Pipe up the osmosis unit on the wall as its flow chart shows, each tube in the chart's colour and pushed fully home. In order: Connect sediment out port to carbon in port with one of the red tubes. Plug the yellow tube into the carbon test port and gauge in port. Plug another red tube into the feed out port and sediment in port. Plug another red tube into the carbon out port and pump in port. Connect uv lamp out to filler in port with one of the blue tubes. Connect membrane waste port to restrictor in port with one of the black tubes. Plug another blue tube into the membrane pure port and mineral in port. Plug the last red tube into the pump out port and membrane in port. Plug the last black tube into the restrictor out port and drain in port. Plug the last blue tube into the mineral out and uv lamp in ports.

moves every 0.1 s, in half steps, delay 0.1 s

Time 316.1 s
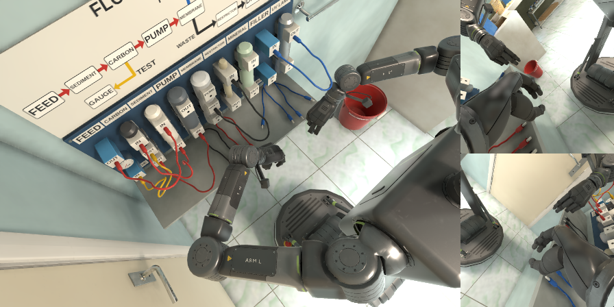C568 R560730363500600500428500430021t515529624i523564625m506565625r490540566l479539559e651667385 L512728326500600500411500455020t515471624i524436625m506435625r490460566l478461560e466671245

hold
B500499500
B500491500
B500478501
B500463501
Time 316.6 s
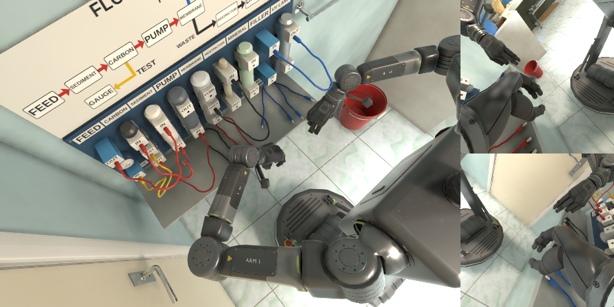C568 R562730364500600501428501430021t515529624i523564625m506565625r490540566l479539559e653667388 L514728327501600501411501455020t515471624i524436625m506435625r490460566l478461560e468671247

B500454502
B500453501
R502498501 B500459501
B500472501
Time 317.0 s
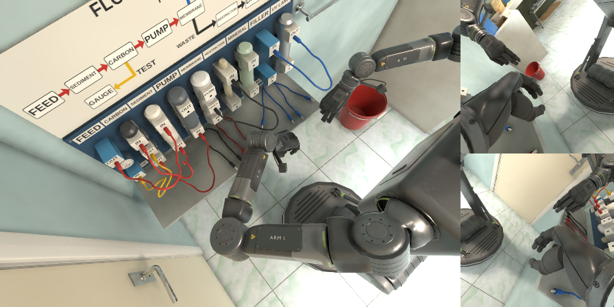C568 R578730378499600500429499430021t515529624i523564625m506565625r490540566l479539559e667667400 L530728341500600500411500455020t515471624i524436625m506435625r490460566l478461560e483671259

hold
hold
hold
hold
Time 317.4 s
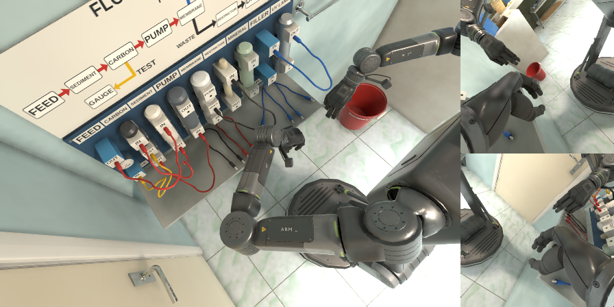C568 R577730378500600500429500430021t515529624i523564625m506565625r490540566l479539559e668668402 L530728340500600501411501455020t515471624i524436625m506435625r490460566l478461560e485671259

hold
hold
hold
hold
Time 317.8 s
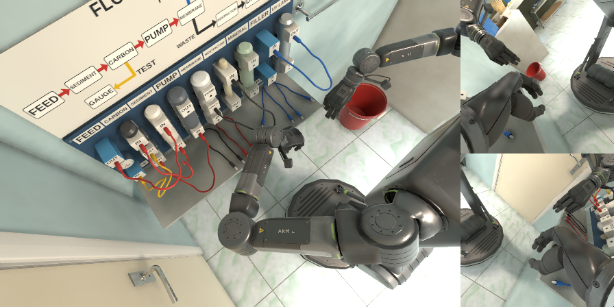C568 R579730379500600500429500430021t515529624i523564625m506565625r490540566l479539559e669667402 L532728341500600500411500455020t515471624i524436625m506435625r490460566l478461560e485671260

hold
hold
hold
L501496498501498503500
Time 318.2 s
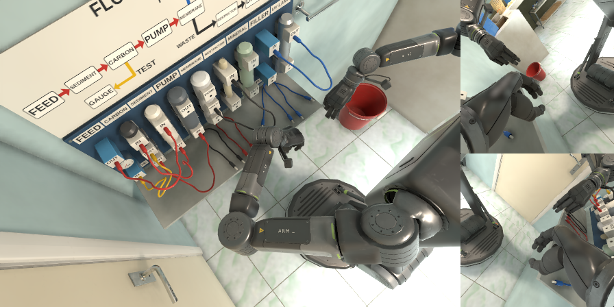C568 R578730379500600500429500430021t515529624i523564625m506565625r490540566l479539559e669667402 L531728341500600500411500455020t515471624i524436625m506435625r490460566l478461560e485671260

L509484494498490518500
R500500500 L515470483496484533500
R496500507 L518462457490486543500
R489502517 L514470436484494537500
